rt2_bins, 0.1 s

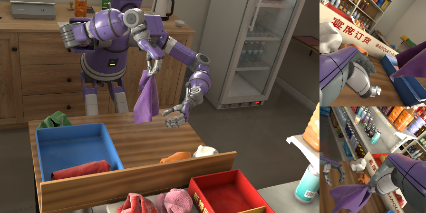R 599 -13 353, 0 0 -100, 77 64 0, 0, tips 12 41 125, 18 51 126, 4 46 125, -13 47 122. L 588 98 107, -5 -95 -31, -100 6 0, 35, tips 15 -22 124, 21 -72 125, 4 -72 125, -13 -73 122. Base. Camera 1686 -533 927, -75 40 -52, 38 91 16

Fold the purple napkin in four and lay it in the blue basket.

0 128 128 128 128 128 128 255 128 128 128 128 128 128 128 128 128 128 128 128 128 124 132 128 128 122 162 128 128 128 128 128 128 128 128 128 128 128 128 128 128 128
